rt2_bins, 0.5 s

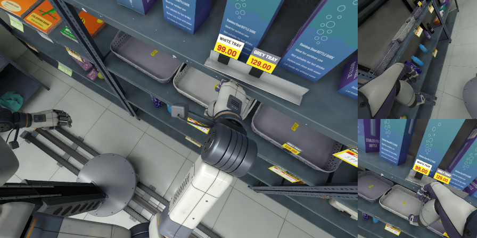R 571 -387 1295, 18 34 -92, 96 14 24, 50, tips 15 14 124, 21 80 126, 4 79 125, -12 80 122, -27 82 109. L 198 140 915, 12 0 -99, -82 56 -10, 41, tips 15 -19 124, 21 -75 126, 4 -74 125, -12 -75 122, -27 -77 109. Base. Camera 345 -461 1767, 25 23 -94, 64 -77 -2

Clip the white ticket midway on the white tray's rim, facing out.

0 160 134 205 130 119 129 122 128 128 128 128 128 128 128 128 128 128 128 128 128 128 128 128 128 128 128 128 128 147 128 128 128 128 128 128 128 128 128 128 128 128 128 128 128 128 128 128
